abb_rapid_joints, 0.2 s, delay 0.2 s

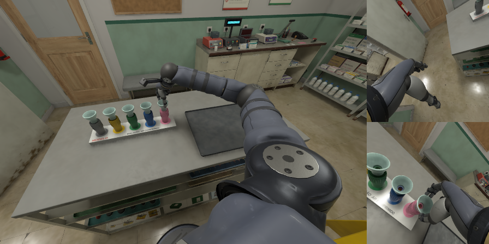R joints 72 58 -65 98 53 -77 53, 616 -339 172, 0 1 -100, 96 -27 0, 54, tips 15 11 125, 24 80 125, 6 80 126, -10 40 61, -21 39 55. L joints -29 68 73 118 85 -98 7, 349 505 295, 0 0 -100, -100 0 0, 96, tips 15 12 123, 21 -106 124, 4 -106 125, -13 -107 122, -28 -104 102. Torso joints 724. Base. Head -41 45. Camera 113 -53 579, 54 -46 -70, -65 -76 0
T_ROB_R: MoveAbsJ [71.9,57.8,-65.1,97.7,52.5,-77.4,53.1], vmax, fine, tool0;
T_ROB_R: g_MoveTo 53.8;
T_ROB_R: Set_thumb [15.5,11.4,124.5];
T_ROB_R: Set_index [24.1,80.0,125.5];
T_ROB_R: Set_middle [6.5,80.3,125.6];
T_ROB_R: Set_ring [-9.5,40.0,61.3];
T_ROB_R: Set_little [-21.3,39.5,55.4];
T_ROB_L: MoveAbsJ [-29.3,68.5,72.6,117.8,84.7,-98.2,7.2], vmax, fine, tool0;
T_ROB_L: g_MoveTo 96.0;
T_ROB_L: Set_thumb [15.0,12.0,123.1];
T_ROB_L: Set_index [21.1,-105.7,124.2];
T_ROB_L: Set_middle [4.0,-106.2,125.3];
T_ROB_L: Set_ring [-12.6,-106.9,121.5];
T_ROB_L: Set_little [-28.2,-104.4,102.2];
Set_torso [724.5];
Set_base [0.0,0.0,0.0];
Set_head [-40.6,44.7];

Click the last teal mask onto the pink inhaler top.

T_ROB_R: MoveAbsJ [73.3,58.1,-64.2,99.1,53.6,-79.8,53.1], vmax, fine, tool0;
T_ROB_R: g_MoveTo 67.1;
T_ROB_R: Set_thumb [15.5,2.2,124.5];
T_ROB_R: Set_index [24.2,90.1,125.5];
T_ROB_R: Set_middle [6.5,90.4,125.6];
T_ROB_R: Set_ring [-9.5,40.0,63.1];
T_ROB_R: Set_little [-21.3,39.2,57.3];
T_ROB_L: MoveAbsJ [-29.3,68.4,72.7,117.8,84.7,-98.2,7.1], vmax, fine, tool0;
